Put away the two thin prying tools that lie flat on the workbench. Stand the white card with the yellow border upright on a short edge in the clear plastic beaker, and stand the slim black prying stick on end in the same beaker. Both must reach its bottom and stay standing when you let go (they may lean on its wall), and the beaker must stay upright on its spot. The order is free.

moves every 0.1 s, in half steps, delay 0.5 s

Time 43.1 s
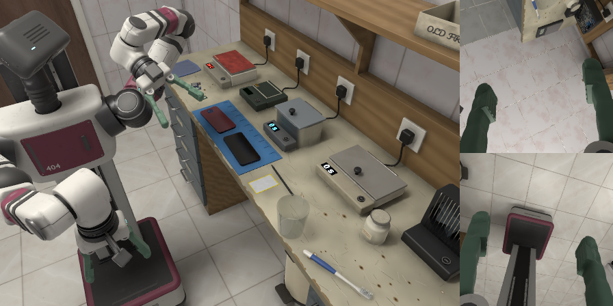C542 R435657343500600500410500456100e383621366 L467619423566550444572481567100e459598506

hold
R500496500 L500496500
R500486500e500486500 L500486500e500486500
R498472500e500476498 L498472500e500470500
R498460500e500460500 L498460500e498460500
R500452500e501444506 L498452500e494458501
R500452500e501444506 L500452500e496458501
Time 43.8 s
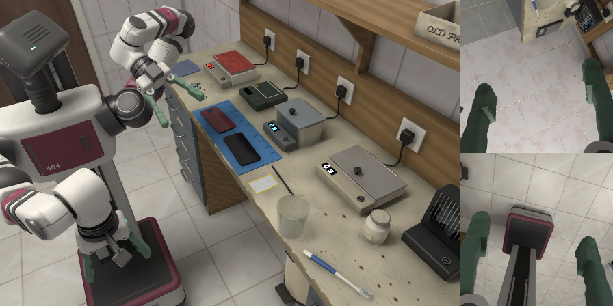C542 R435657343500600500410500456100e383620367 L467619423566550444572481567100e459598506

R500454500e501450504 L500454500e498460500
R500458500e500456502 L500458500e498460500
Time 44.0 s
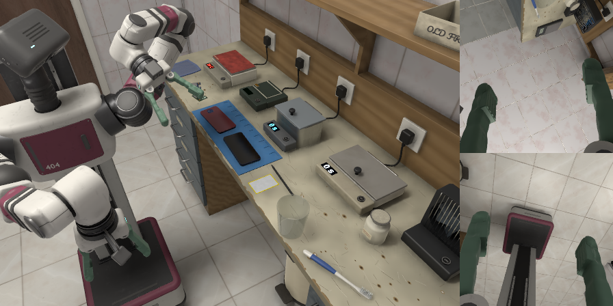C542 R435655343500600500410500456100e383619366 L468617423566550444572481567100e459596506

R500464500e500466498 L500464500e502462500
R500464500e500468498 L500466500e502462500
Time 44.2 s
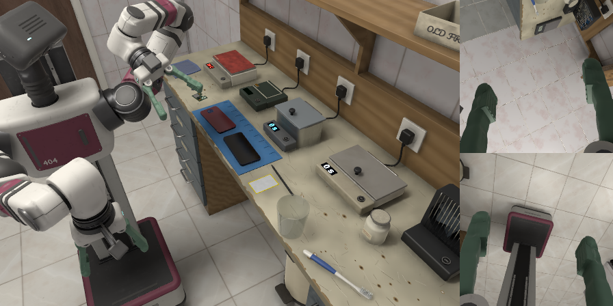C542 R435648343500600500410500456100e383611367 L467610423566550444572481567100e458590506

R500460500e500458502 L500460500e500460500
R500462500e500460500 L500460500e500460500
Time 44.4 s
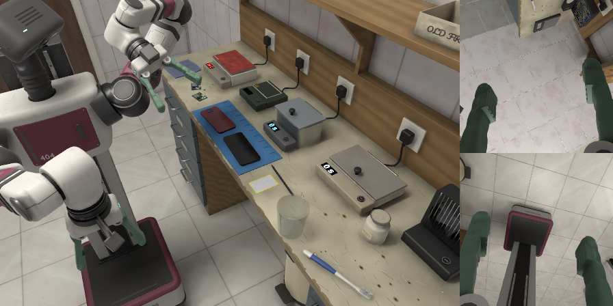C542 R435643343500600500410500456100e383606367 L467605423566550444572481567100e458585507

R500462500e500464498 L498462500e500460500
R500460500e500462500 L500462500e500460500
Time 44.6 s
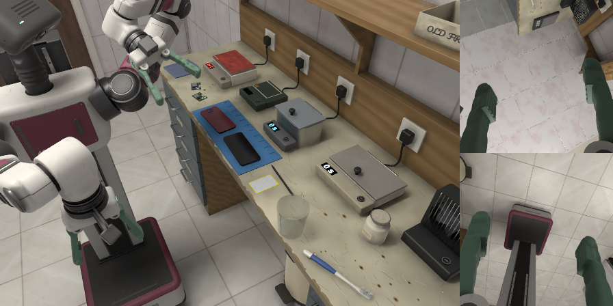C542 R435640343500600500410500456100e383603367 L467602423566550444572481567100e458583507

R500462500e500462500 L500462500e502460500
R500470500e501476494 L500468500e505462497
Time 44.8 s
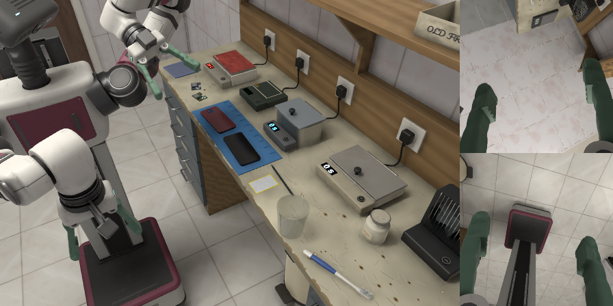C542 R435634343500600500410500456100e383597367 L468597423566550444572481567100e458576506

R500482500e501490494 L500480500e507472496
hold
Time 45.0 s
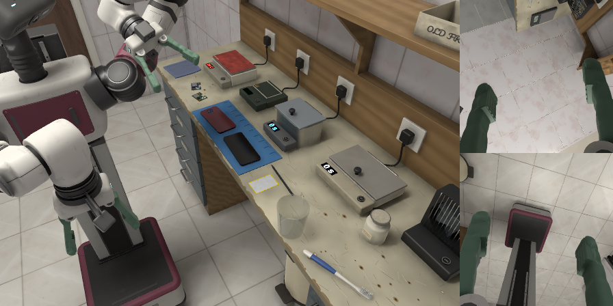C542 R435631343500600500410500456100e383595367 L467593423566550444572481567100e458574507

hold
hold
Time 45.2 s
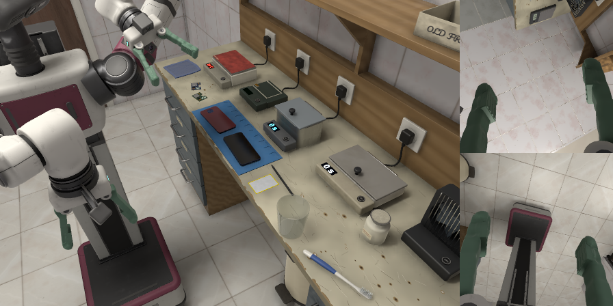C542 R435627343500600500410500456100e383591367 L467589423566550444572481567100e458570506

hold
hold
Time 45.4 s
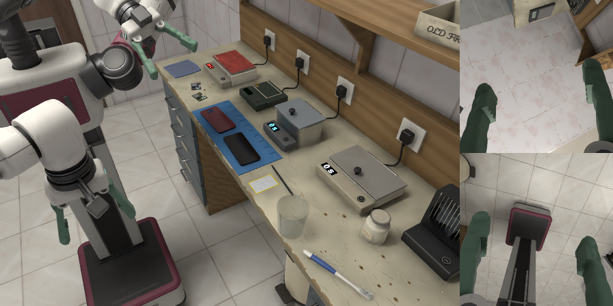C542 R435623343500600500410500456100e383587366 L467586423566550444572481567100e459564506

L498500498
L493506493501504504500
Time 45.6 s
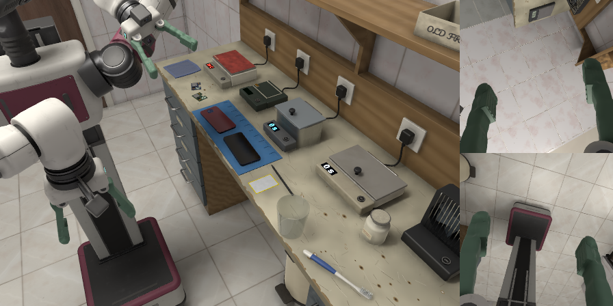C542 R435623343500600500410500456100e383587366 L467586423566550444572481567100e459564506

L483514485504512509500
L470524473507522515500
L456534462511530522500
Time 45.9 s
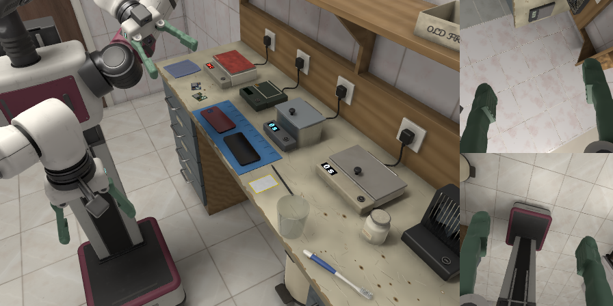C542 R435623343500600500410500456100e383587366 L468586423566550444572481567100e459564506

L438540455510538531500
L417540452508546539500
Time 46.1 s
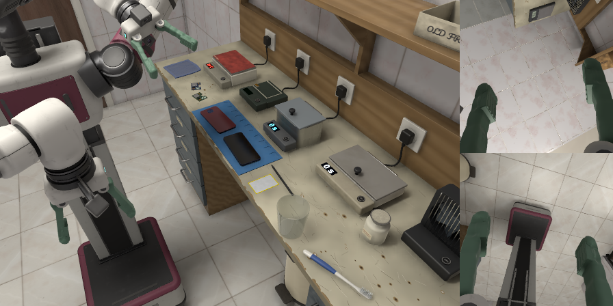C542 R435623343500600500410500456100e383587366 L467586423566550443572481567100e459564506

L402534450504550548500
L394518452497552558500
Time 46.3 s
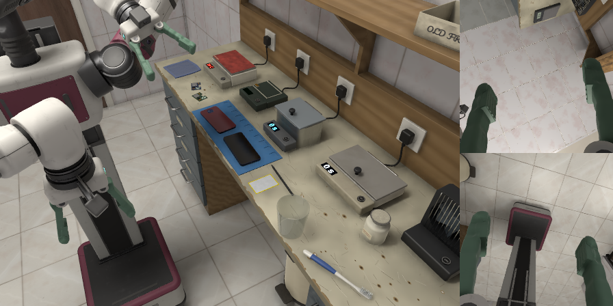C542 R435623343500600500410500456100e383587366 L465587421562553442575483564100e460564505

L392496452491550567500
L401470453483542575500
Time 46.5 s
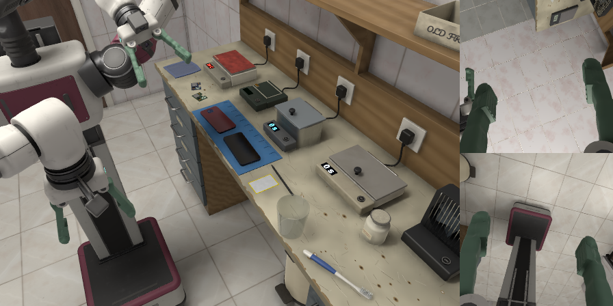C542 R435623343500600500410500456100e383587366 L461591417551560438583487554100e462563503

L424442448474530583500
L463418440469516588500
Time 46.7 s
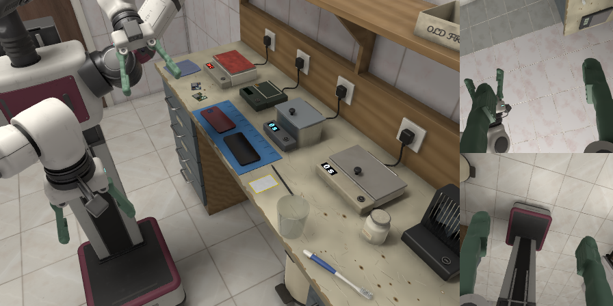C542 R435623343500600500410500456100e383587366 L449597411524569432594502535100e468564498

L516410429467496590500
L578420421467474590500
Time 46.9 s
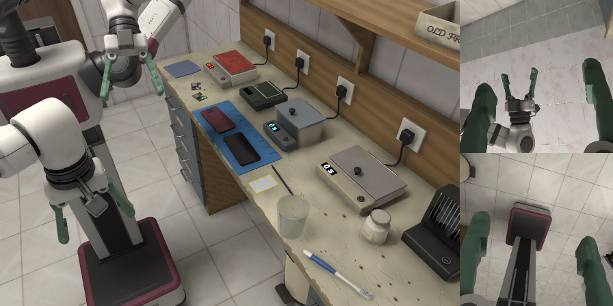C542 R435623343500600500410500456100e383587366 L441598407502571430596518521100e471566495

L638450417475454587500e533598489
L690498423486436582500e518594507
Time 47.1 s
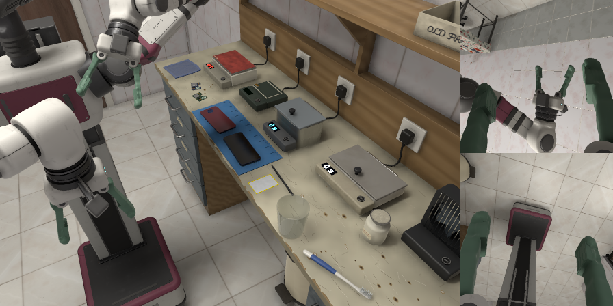C542 R435623343500600500410500456100e383587366 L430595401472563428589544504100e477570491

Re500496500 L725562440501422575500e507596517
L737628472518416568500e495596527
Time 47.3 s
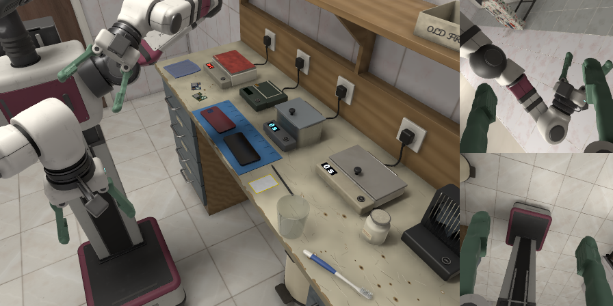C542 R435623343500600500410500456100e383587366 L425584393446535423564576491100e485581486

L726686509536414558500
L698720550549418549500
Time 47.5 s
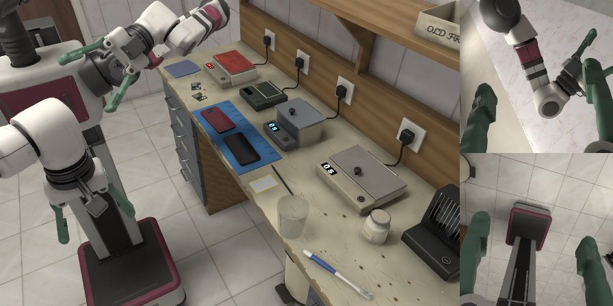C542 R435623343500600500410500456100e383587366 L436576384449508414536592488100e489592484

L662728585555424542500
L625716611559432537500
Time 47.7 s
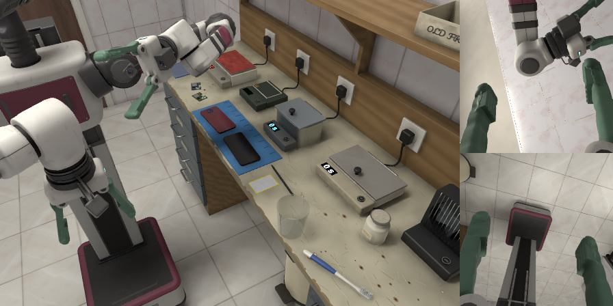C542 R435623343500600500410500456100e383587366 L453577378465496406516598490100e490597485

L587698627560442533500
L558676633557450529500
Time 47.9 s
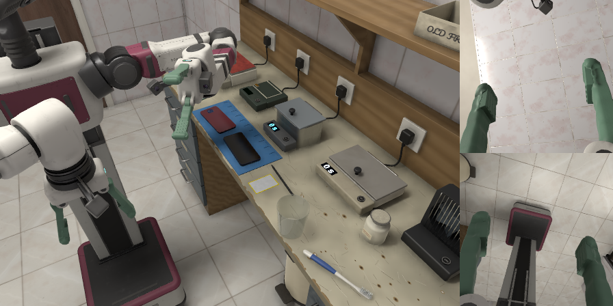C542 R435623343500600500410500456100e383587366 L479590374496496400491600496100e490608487

L530652631554458526500
L510626620548466525500
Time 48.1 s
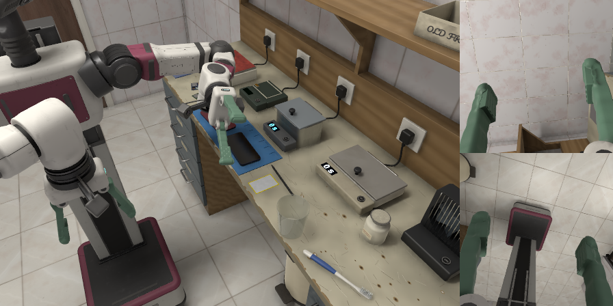C542 R435623343500600500410500456100e383587366 L501614379525515404471595508100e487618491

L497604609541474522500
L488580592535480520500
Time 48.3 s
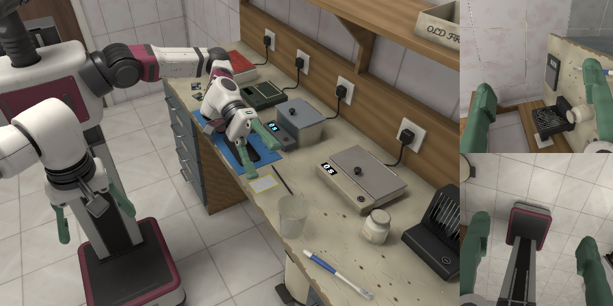C542 R436623343500600500410500456100e383587366 L516638391544539419455587518100e484625496

L486558570527486515500
L489536545518490511500
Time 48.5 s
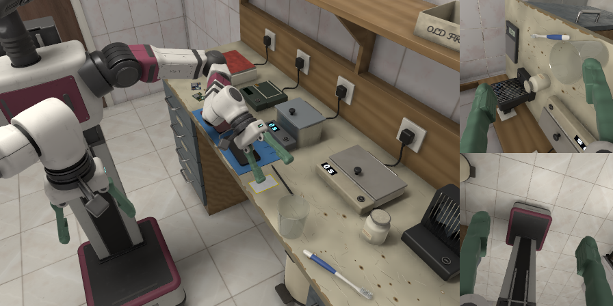C542 R435623343500600500410500456100e383587366 L523662409553563443439574527100e479631500

L494518522509494506500
hold
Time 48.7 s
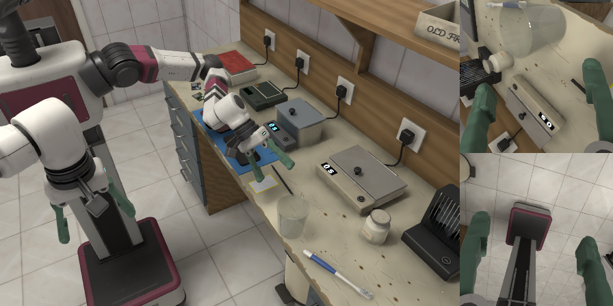C542 R435623343500600500410500456100e383587366 L524675421552576461429564531100e476633502

hold
L500498500
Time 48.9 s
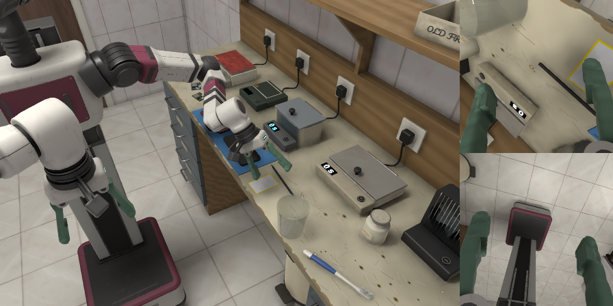C542 R435623343500600500410500456100e383587366 L522683431548583474423555533100e474635504

hold
L500502500500500500460
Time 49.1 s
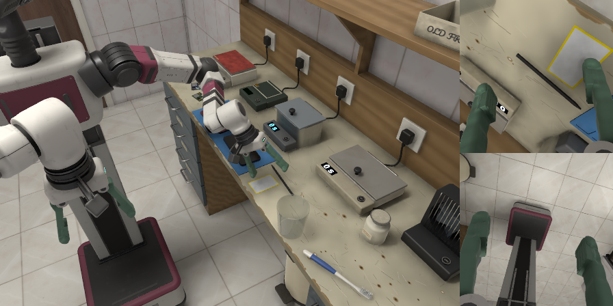C542 R435623343500600500410500456100e383587366 L521687435546586480420551533100e474636504

L500508500500500500460
L500514500500500500460
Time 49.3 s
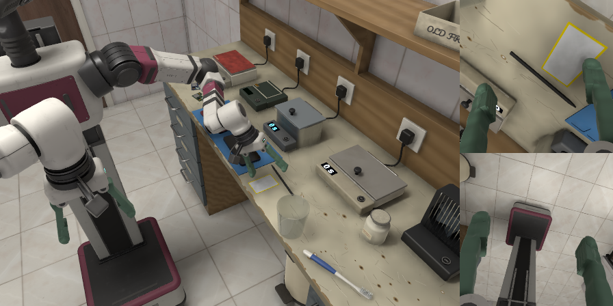C542 R435623343500600500410500456100e383587366 L521687435546587481420550533100e474636503

L500516502
L502516502
